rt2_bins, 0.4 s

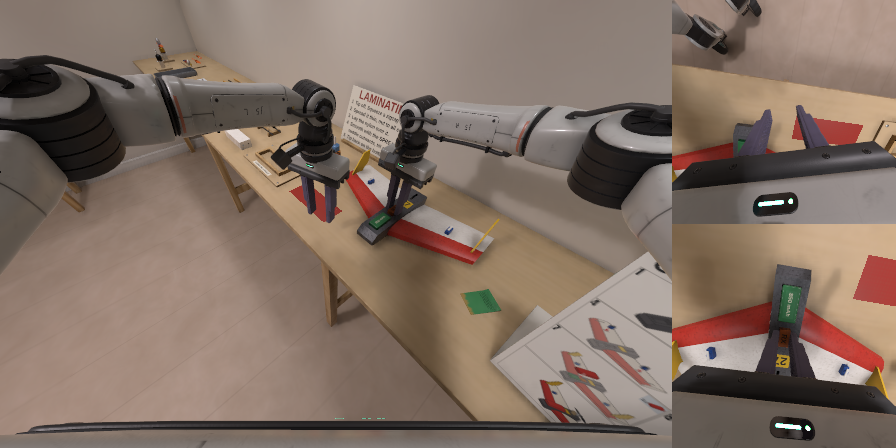R 608 -167 54, 0 0 -100, 75 66 0, 19. L 545 38 98, 0 0 -100, 53 85 0, 46. Base. Head 0 49. Camera 148 0 505, 66 0 -75, 0 -100 0

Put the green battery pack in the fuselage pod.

0 128 127 125 128 128 128 188 128 128 128 128 128 128 163 128 128 128 128 128
